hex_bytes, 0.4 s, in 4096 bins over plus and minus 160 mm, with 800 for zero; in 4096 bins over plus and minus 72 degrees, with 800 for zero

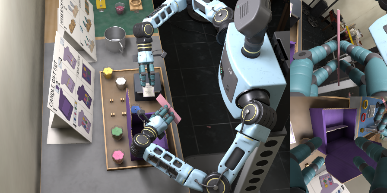R 46 1460 1224, 10 68 -73, 9 -73 -67, 50, tips 19 -33 131, 19 33 131, -19 33 131, -19 -33 131. L 123 1442 1063, 48 21 85, 60 -79 -14, 0, tips 19 7 130, 19 -7 131, -19 -7 131, -19 7 131. Base. Camera 1663, 2 79 62, 100 -2 0

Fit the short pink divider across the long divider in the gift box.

79568C708AE87FB8038DB8008008008008008008008008008008008007AF8307FD80B5CFA2DFFF800800800800800800800800800800800800800800800
